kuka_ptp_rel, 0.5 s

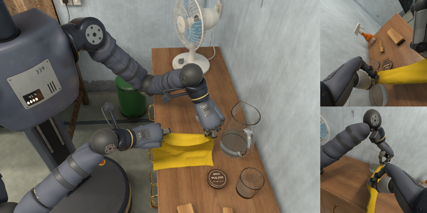R joints 48 10 -70 107 -139 49 -138, 397 212 178, -17 52 -84, 64 70 31, 0, tips 11 47 124, 24 47 125, 7 67 124, -10 42 60, -21 40 54. L joints 21 28 5 115 -146 96 158, 530 333 175, 12 23 -97, -89 46 0, 0, tips 15 -38 125, 23 -45 124, 7 -49 126, -10 -43 56, -22 -42 51. Torso joints 742. Camera 744 -152 859, -45 50 -74, 74 67 0

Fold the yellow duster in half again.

R: PTP_REL {A1 -7.33, A2 -5.18, A3 -4.90, A4 -4.19, A5 -11.51, A6 -3.14, A7 2.73}
L: PTP_REL {A1 -14.59, A2 1.12, A3 9.29, A4 1.87, A5 3.73, A6 -8.25, A7 -6.50}
